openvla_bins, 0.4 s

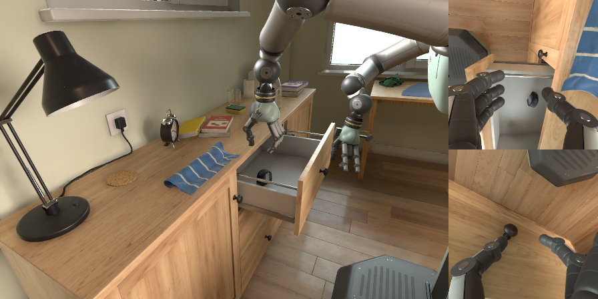R 457 43 1058, -20 90 40, 9 42 -90, 46, tips 0 -33 145, 23 103 129, 0 31 146, -23 100 131. L 124 -18 858, 0 89 45, -86 -22 45, 55, tips 0 37 145, 23 -35 146, 0 -36 146, -23 -36 147. Base. Camera 667, -6 -90 -43

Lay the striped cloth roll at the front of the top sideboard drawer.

113 65 103 134 117 80 93 128 128 128 128 128 128 128 128 128 128 128 128 128 128 128 128 128 128 113 128 128 128 128 128 128 128 128 128 128 128 128 128 128 128
